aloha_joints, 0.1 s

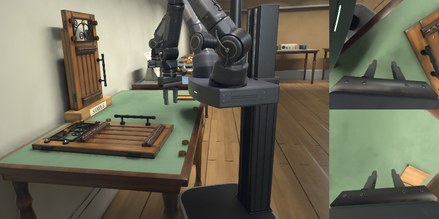R joints 63 22 12 107 -28 38 -132, 279 -521 132, 0 0 -100, -99 -16 0, 42. L joints -44 50 -7 126 -31 20 7, 286 10 98, 0 1 -100, 88 47 0, 42. Torso joints 579. Base. Camera 492 1195 385, -14 -95 -26, -99 16 -4
[-0.760, 0.871, -0.129, 2.201, -0.549, 0.343, 0.123, 0.38, 1.101, 0.393, 0.206, 1.870, -0.481, 0.662, -2.307, 0.38, 0.579, 0.000, 0.000, 0.000]

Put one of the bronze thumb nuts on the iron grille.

[-0.755, 0.872, -0.129, 2.199, -0.549, 0.344, 0.120, 0.38, 1.097, 0.394, 0.205, 1.868, -0.483, 0.663, -2.302, 0.38, 0.579, -0.043, -0.042, -0.001]
